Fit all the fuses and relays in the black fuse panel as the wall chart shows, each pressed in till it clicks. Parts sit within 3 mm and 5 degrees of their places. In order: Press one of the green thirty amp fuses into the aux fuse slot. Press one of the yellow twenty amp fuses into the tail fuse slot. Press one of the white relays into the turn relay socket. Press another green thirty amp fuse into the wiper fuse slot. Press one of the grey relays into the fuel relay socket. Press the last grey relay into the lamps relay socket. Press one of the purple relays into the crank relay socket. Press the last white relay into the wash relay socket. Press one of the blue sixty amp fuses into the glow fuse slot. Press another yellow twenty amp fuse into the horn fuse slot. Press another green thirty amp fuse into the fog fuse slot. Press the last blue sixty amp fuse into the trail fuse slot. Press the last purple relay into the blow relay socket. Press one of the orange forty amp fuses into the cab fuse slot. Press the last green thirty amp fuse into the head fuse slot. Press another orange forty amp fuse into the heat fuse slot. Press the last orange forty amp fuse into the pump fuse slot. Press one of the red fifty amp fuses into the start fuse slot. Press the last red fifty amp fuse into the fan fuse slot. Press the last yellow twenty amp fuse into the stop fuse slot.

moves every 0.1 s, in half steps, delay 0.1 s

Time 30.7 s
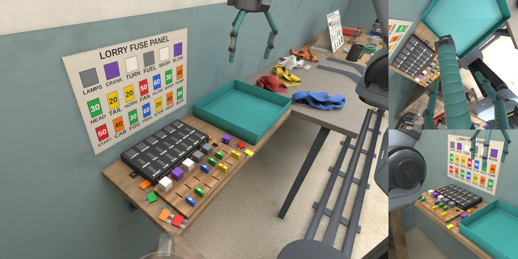C537 R540559426500600500566500575128e588483390

hold
B500505500
B500517500
B499533500
B499547501
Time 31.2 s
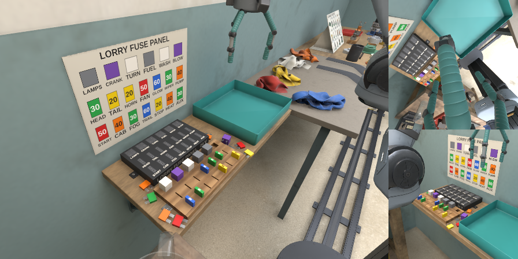C537 R538559424500600500566500575128e586483388

B500554501
B499552500
B499544500
B500531500
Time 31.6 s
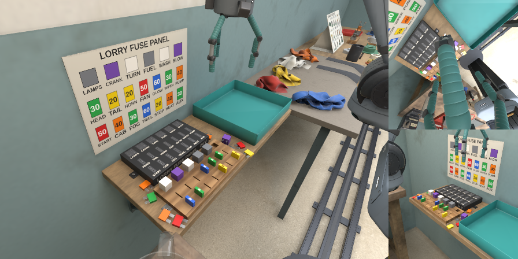C537 R521559403500600501565499576128e569483368

B500515500
hold
hold
hold
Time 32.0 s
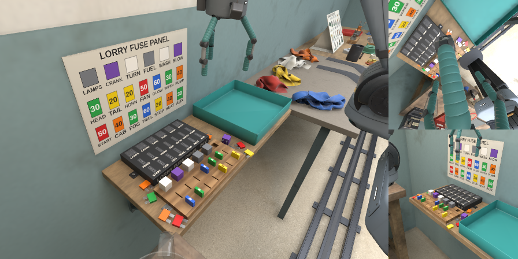C537 R520559401500600501566499576128e566483365

hold
hold
hold
hold
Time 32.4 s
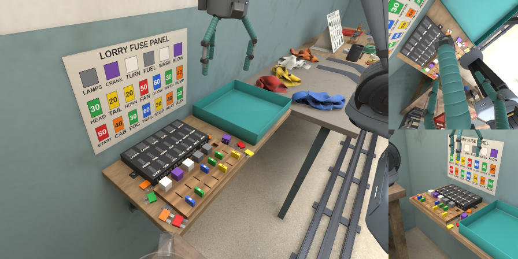C537 R519559401500600500565500576128e567483365

hold
hold
hold
R500506500e500506500
